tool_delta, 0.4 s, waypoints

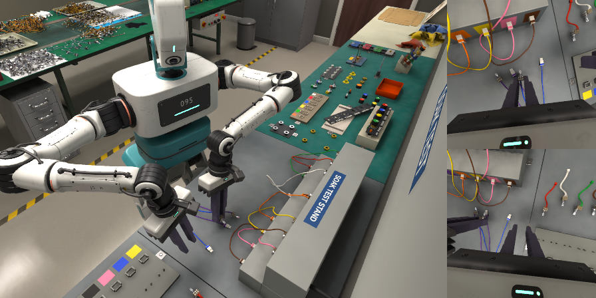R -85 711 443, 23 97 4, -53 16 -83, 24. L -2 768 574, -1 97 -22, -70 -17 -70, 14. Base. Camera 820, 1 65 76, 100 -2 0

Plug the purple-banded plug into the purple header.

R490362576486496485500 L466412470452509477486 B500500500
